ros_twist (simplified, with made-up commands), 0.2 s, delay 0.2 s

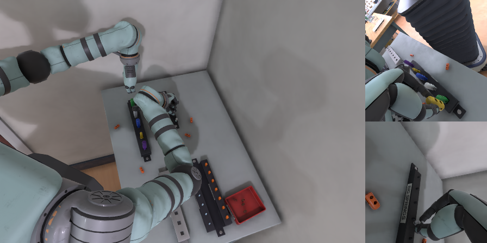R 566 -161 35, 3 -42 -91, 100 8 0, 0, tips 13 31 105, 13 49 106, 6 37 62. L 530 5 119, 20 14 -97, 79 57 24, 4, tips 13 -27 105, 14 -50 106, 6 -37 53. Base. Camera 40 -359 865, 51 15 -85, 41 -91 9

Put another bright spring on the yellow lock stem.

right_twist: {linear: {x: 0.001, y: 0.003, z: 0.046}, angular: {x: 0.00, y: 0.00, z: 0.00}}
right_gripper: {position: 0.000}
right_thumb: {thumb_x: 0.000, thumb_y: 0.000, thumb_z: 0.000}
right_index: {index_x: 0.000, index_y: 0.000, index_z: 0.000}
right_middle: {middle_x: 0.000, middle_y: 0.000, middle_z: 0.000}
left_twist: {linear: {x: 0.000, y: 0.000, z: 0.000}, angular: {x: 0.00, y: 0.00, z: 0.00}}
left_gripper: {position: 0.000}
left_thumb: {thumb_x: 0.000, thumb_y: 0.000, thumb_z: 0.000}
left_index: {index_x: 0.000, index_y: 0.000, index_z: 0.000}
left_middle: {middle_x: 0.000, middle_y: 0.000, middle_z: 0.000}
cmd_vel: {linear: {x: 0.000, y: 0.000}, angular: {z: 0.00}}
